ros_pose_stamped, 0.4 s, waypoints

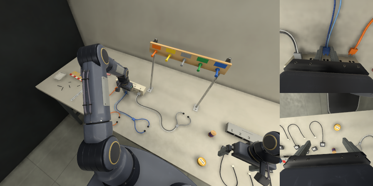R 308 -280 186, 0 0 -100, 0 100 0, 110. L 514 401 22, 9 0 -100, 1 100 0, 23. Base. Camera 39 35 769, 54 29 -79, 46 -89 0
right_pose: {position: {x: 0.3078, y: -0.2799, z: 0.1856}, orientation: {x: 0.000, y: -1.000, z: 0.000, w: 0.001}}
right_gripper: {position: 0.1100}
left_pose: {position: {x: 0.5142, y: 0.4014, z: 0.0218}, orientation: {x: 0.006, y: 0.999, z: -0.001, w: 0.044}}
left_gripper: {position: 0.0230}
base: {forward: 0.0000, left: 0.0000, turn_left: 0.000}

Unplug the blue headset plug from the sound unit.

right_pose: {position: {x: 0.3079, y: -0.2799, z: 0.1856}, orientation: {x: 0.000, y: -1.000, z: 0.000, w: 0.000}}
left_pose: {position: {x: 0.5132, y: 0.4017, z: 0.0187}, orientation: {x: 0.006, y: 0.999, z: 0.000, w: 0.045}}
left_gripper: {position: 0.0000}
base: {forward: 0.0002, left: 0.0000, turn_left: 0.000}
